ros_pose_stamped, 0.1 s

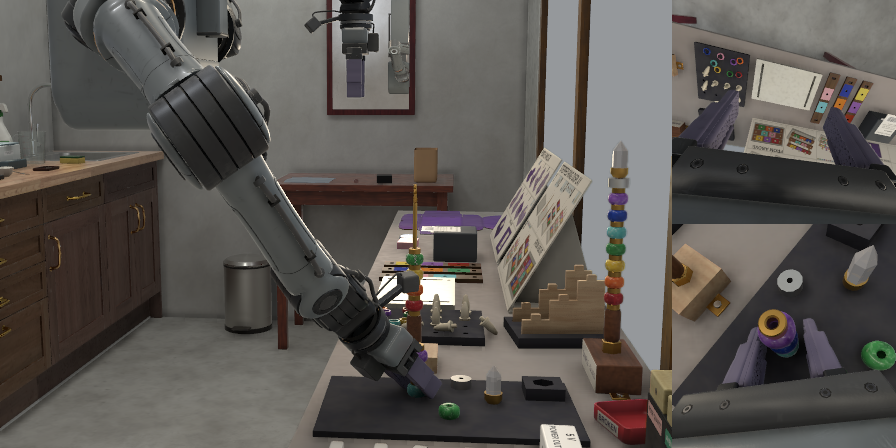R 420 -140 829, 52 49 -70, 69 -73 0, 42. L 295 445 1233, 0 0 -100, 0 100 0, 94. Base. Camera 409 -1334 1242, -9 98 -15, 100 9 0
right_pose: {position: {x: 0.4204, y: -0.1400, z: 0.8289}, orientation: {x: -0.856, y: -0.341, z: -0.363, w: 0.143}}
right_gripper: {position: 0.0423}
left_pose: {position: {x: 0.2954, y: 0.4455, z: 1.2333}, orientation: {x: 0.000, y: -1.000, z: 0.000, w: 0.000}}
left_gripper: {position: 0.0940}
base: {forward: 0.0000, left: 0.0000, turn_left: 0.000}

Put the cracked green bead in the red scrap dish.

right_pose: {position: {x: 0.4176, y: -0.1432, z: 0.8329}, orientation: {x: -0.856, y: -0.340, z: -0.363, w: 0.142}}
left_pose: {position: {x: 0.2954, y: 0.4455, z: 1.2334}, orientation: {x: 0.000, y: -1.000, z: 0.000, w: 0.000}}
base: {forward: -0.0002, left: -0.0001, turn_left: -0.001}
